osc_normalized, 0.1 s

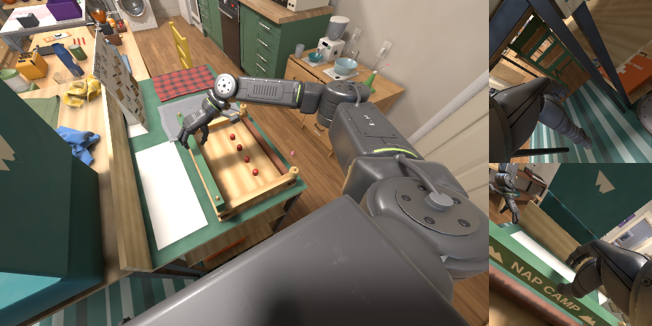R 516 -63 1003, -2 27 -96, 0 96 27, 37, tips 13 14 104, 20 64 105, 5 64 105, -8 33 56, -18 33 50. L 141 320 720, 0 0 -100, -100 0 0, 81, tips 13 10 103, 18 -89 104, 3 -90 105, -11 -90 102, -24 -88 86. Base. Camera 115 -33 1434, 50 -26 -83, -47 -88 0

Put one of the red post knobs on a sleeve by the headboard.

[0.025, -0.038, 0.003, -0.014, 0.007, -0.068, 0.08, 0.000, 0.000, 0.000, 0.000, 0.000, 0.000, 0.000, 0.000, 0.000, 0.000, 0.000, 0.000, 0.000, 0.000, 0.000, 0.000, 0.000, 0.000, 0.000, 0.000, 0.000, -1.00, 0.000, 0.000, 0.000, 0.000, 0.000, 0.000, 0.000, 0.000, 0.000, 0.000, 0.000, 0.000, 0.000, 0.000, 0.000, 0.000, 0.000, 0.000]
